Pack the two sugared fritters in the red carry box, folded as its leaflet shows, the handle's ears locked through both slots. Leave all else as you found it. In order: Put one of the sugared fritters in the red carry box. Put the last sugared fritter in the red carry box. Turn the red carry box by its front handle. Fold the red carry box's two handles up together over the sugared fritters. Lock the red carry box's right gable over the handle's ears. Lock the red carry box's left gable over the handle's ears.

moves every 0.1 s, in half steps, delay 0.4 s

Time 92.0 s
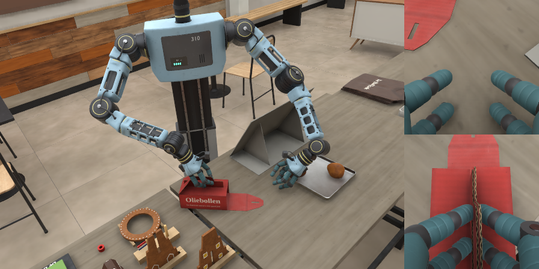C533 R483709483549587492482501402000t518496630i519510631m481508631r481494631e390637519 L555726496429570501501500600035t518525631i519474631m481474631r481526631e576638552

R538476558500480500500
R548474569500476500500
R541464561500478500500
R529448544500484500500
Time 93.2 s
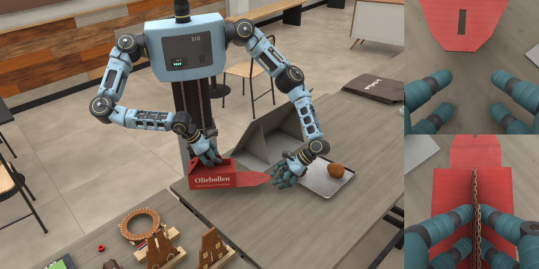C533 R492693496550587499498500400000t518496630i519510631m481508631r481494631e391634516 L555726496429570501501500600035t518525631i519474631m481474631r481526631e577638552

R497498503 L475500500e499496494
R497502503 L455500498e500498498
R497520503 L435498497
R497542503 L428494500
R497564503 L434476503
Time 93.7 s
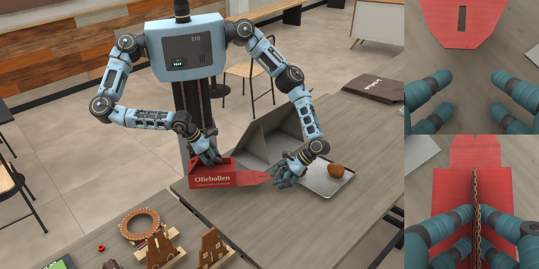C533 R493692496550587500498501400000t518496630i519510631m481508631r481494631e391634516 L555726496429570501501500600035t518525631i519474631m481474631r481526631e577638552

R498574501e517520508 L443456505
R498570501 L451442507
R498554501 L451438507
R498532501 L448440504
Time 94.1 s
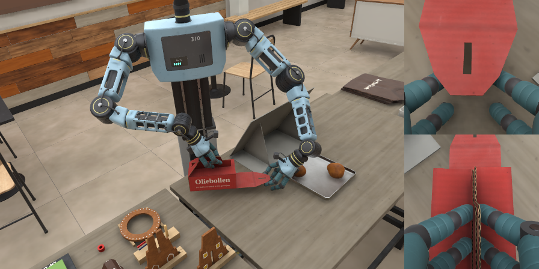C533 R493698497550587500498501400000t518496630i519510631m481508631r481494631e393635517 L544725495429571501501500600035t518525631i519474631m481474631r481526631e578638554

L442446503
L436452503
L434460503
L434468503
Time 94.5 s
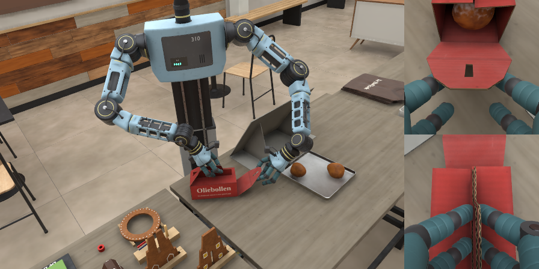C533 R493708497550587500498501400000t518496630i519509631m481508631r481494631e395638518 L536716496430571501501500600035t518525631i519474631m481474631r481526631e584634559

Rt500510495i500482491 L438474502
L448482502500502500500e495498486
L458488503500502498500
L469494503501500496500
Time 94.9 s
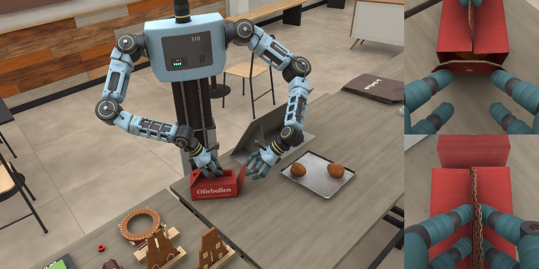C533 R493709497550587500498501400000t519496630i519510631m481508631r481494631e395638518 L525709496429571501501500600035t518525631i519474631m481474631r481526631e585632559

L472496504499500496500
L475498502499500494500
L473500502499500494500
L473504502499500494500i500499500
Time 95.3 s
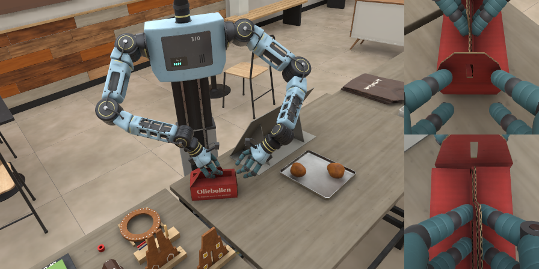C533 R492709497550587500498501400000t519496630i519509631m481508631r481494631e395638519 L518706496430571501502500600035t518525631i519474631m481474631r481526631e585632557

L473504502499500494500
L475506502499500494500
L479506501499500494500
hold
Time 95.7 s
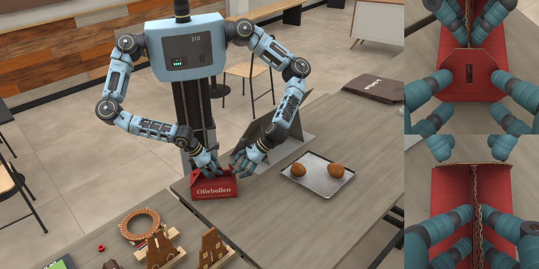C533 R492709497550587500498501400000t519496630i519509631m481508631r481494631e395638519 L514707496433574501502500600035t518525631i519474631m481474631r481526631e584632556

L493500503
L500488502
L506476501
L512466501i500500501
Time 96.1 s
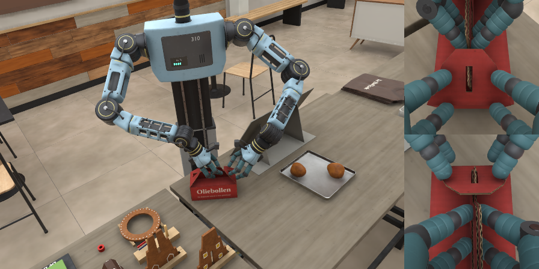C533 R492709497550587500498501400000t519496630i519510631m481508630r481494631e395638519 L511708496435576501501500600035t518525631i519474631m481474631r481526631e583633555

L514462501
L510472502
hold
hold
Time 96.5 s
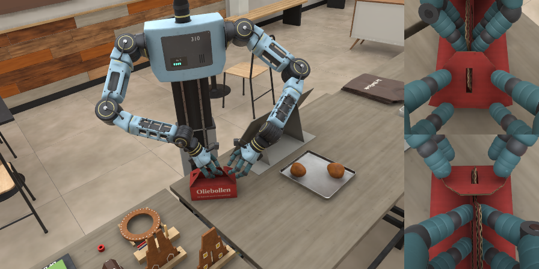C533 R492709497550587500498501400000t519496630i519510631m481508630r481494631e395638519 L511705496435576501501500600036t518525631i519473631m481474631r481526631e584631555

Li500500499
Rt500509496
hold
hold
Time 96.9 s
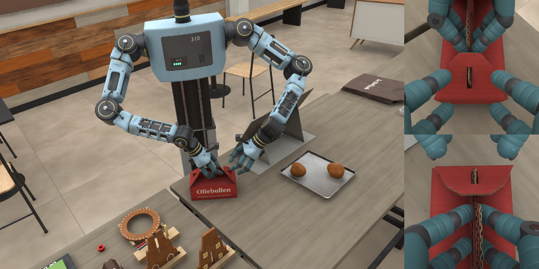C533 R492709497550587500498501400000t519496630i519510631m481508630r481494631e395638519 L513701496435576501502500600036t518525631i519474631m481474631r481526631e585630556

hold
L500500502
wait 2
Rt500505498i500490496m500490496r500510495 L503492503t500513500i500488500m500488500r500512499
R498496501t500501500i500501500m500499500r500499500 L510484502500500498500r500512499
R495486503t500498500i500502500m500502500r500498500 L516474502m500489500r500510500
R491472502t500496500i500504500m500504500r500496500 L522468503501500496500
R483444502t500487500i500510500m500510500r500489500 L526458504499500496500
R470420503t500477500i500523500m500523500r500477500 L532452503499500494500
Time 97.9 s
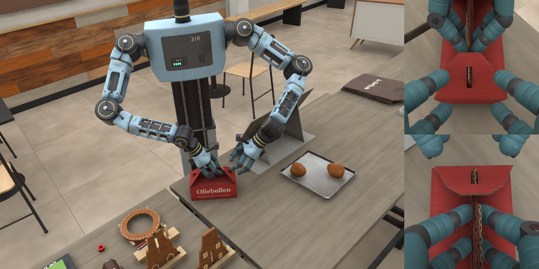C533 R492709497550587500498501400000t519495631i519510631m481508631r481493631e395638519 L514701496435576501502500600052t518534631i519467631m481467631r481533631e586629556

R448408504500498498500t500475500i500526500m500527500r500472500 L534446504
R423408505501498496500t500479500i500518500m500520500r500479500 L536444502501502494500
R398422505501500494500r500488499e398440525 L536444502501502494500
R382436505499500494500 L534444502499502494500
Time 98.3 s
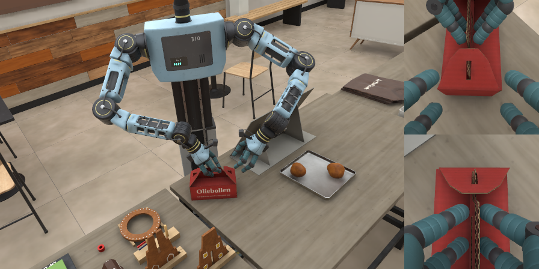C533 R490701497550587499498500400022t519483631i519520631m481518631r481483632e391636518 L518694496437578501501500600060t518538631i519462631m481462631r481538631e589625558

R373446505500500492500 L532448503499500494500
R372450505 L530452503
R375454506502500492500 L526460502501500496500
R384456506501500494500 L522468501
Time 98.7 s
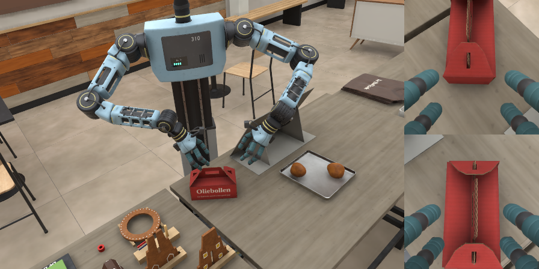C533 R475687497552585499498500400059t519462631i519538631m481537631r481463631e375627522 L525685496440580501502500600060t518538631i519462631m481462631r481538631e593619560

R406466505501500494500 L516476502500500498500
R434476503 L512484503
R463486502
hold
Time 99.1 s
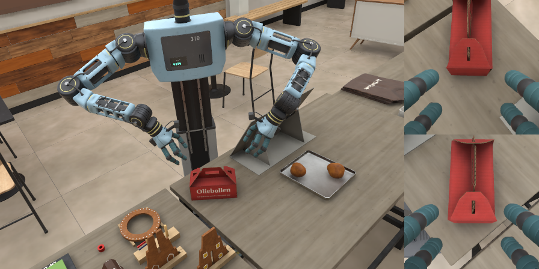C533 R455679498556583499498500400060t519462631i519538631m481538631r481462631e359615533 L529678497442581501502500600060t518538631i519462631m481462631r481538631e595615562

hold
L500498502
hold
hold
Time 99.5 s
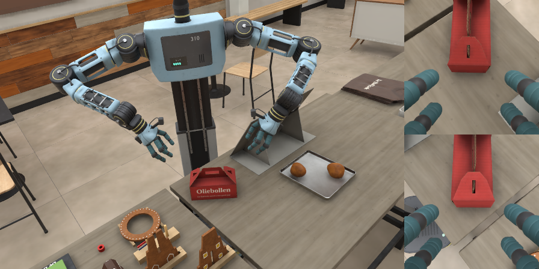C533 R446676498557582499498501400060t519462631i519538631m481538631r481462631e354609539 L531676497442582501502500600060t518538631i519462631m481462631r481538631e596614563

hold
hold
hold
R501500502
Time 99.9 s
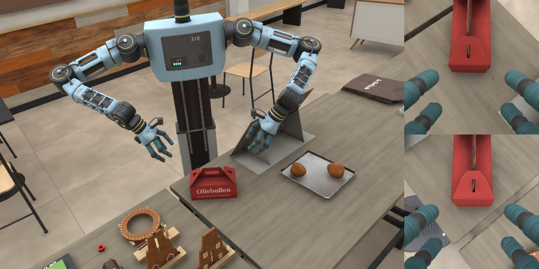C533 R446676498557582500498501400060t519462631i519538631m481538631r481462631e354609539 L531676497442582501502500600060t518538631i519462631m481462631r481538631e596614563

hold
hold
hold
hold
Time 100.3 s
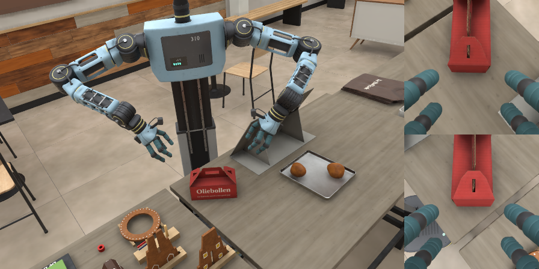C533 R446676498557582500498501400060t519462631i519538631m481538631r481462631e354609539 L531676497442582501502500600060t518538631i519462631m481462631r481538631e596614563

hold
hold
hold
hold
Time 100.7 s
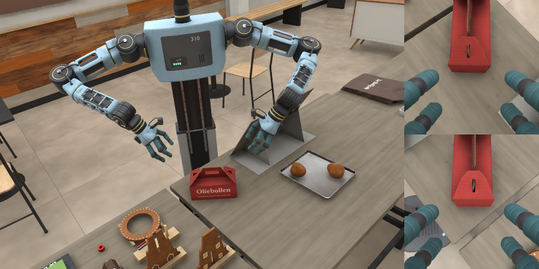C533 R446676498557582500498501400060t519462631i519538631m481538631r481462631e354609539 L531676497442582501502500600060t518538631i519462631m481462631r481538631e596614563

done
